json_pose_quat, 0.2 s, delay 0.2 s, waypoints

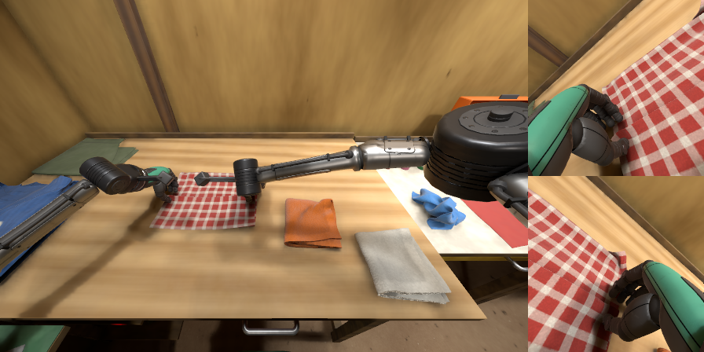R 548 47 847, 11 0 -99, 99 -1 11, 25, tips 15 27 124, 21 67 125, 4 67 125, -12 67 122, -28 70 109. L 549 299 846, 9 0 -100, -100 1 -9, 25, tips 15 -27 124, 21 -67 125, 4 -67 125, -13 -68 122, -28 -69 109. Base. Head 0 32. Camera 164 0 1262, 75 0 -66, 0 -100 0
{"right": {"position": [0.548, 0.047, 0.847], "rotation": [0.040, 0.710, 0.703, 0.036], "gripper": 0.025, "thumb": [0.015, 0.027, 0.124], "index": [0.021, 0.067, 0.125], "middle": [0.004, 0.067, 0.125], "ring": [-0.012, 0.067, 0.122], "little": [-0.028, 0.070, 0.109]}, "left": {"position": [0.549, 0.299, 0.846], "rotation": [0.033, -0.702, 0.710, -0.031], "gripper": 0.025, "thumb": [0.015, -0.027, 0.124], "index": [0.021, -0.067, 0.125], "middle": [0.004, -0.067, 0.125], "ring": [-0.013, -0.068, 0.122], "little": [-0.028, -0.069, 0.109]}, "base": [0.000, 0.000, 0.000], "head": [0.001, 0.551]}

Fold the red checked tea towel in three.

{"right": {"position": [0.553, 0.047, 0.856], "rotation": [0.035, 0.710, 0.703, 0.031], "gripper": 0.026, "little": [-0.028, 0.069, 0.109]}, "left": {"position": [0.554, 0.300, 0.855], "rotation": [0.031, -0.702, 0.710, -0.029], "gripper": 0.026, "index": [0.021, -0.066, 0.125], "middle": [0.004, -0.068, 0.125], "ring": [-0.013, -0.067, 0.122]}, "base": [0.000, -0.001, 0.000], "head": [0.000, 0.553]}
